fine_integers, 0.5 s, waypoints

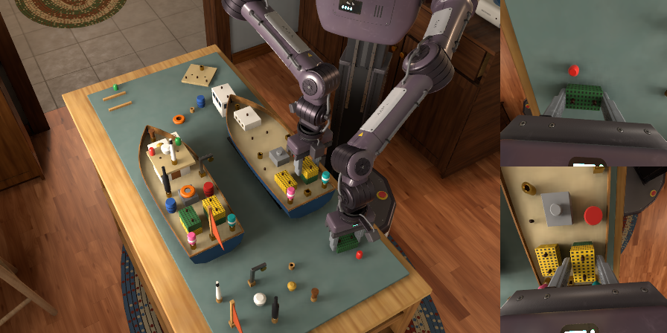R 511 -12 119, 0 0 -100, -80 60 0, 45. L 639 144 25, 0 0 -100, 67 -74 0, 57. Base. Camera 1394 213 1135, -61 -27 -75, -39 92 -1
51078,-1196,11940,13957,-28128,-6,4508,63869,14350,2536,-29252,-11333,-26,5711,0,0,0

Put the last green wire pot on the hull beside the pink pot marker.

51073,-1568,15640,13967,-28169,6,4508,62667,14493,5953,-29251,-11345,-49,4846,23,31,-2
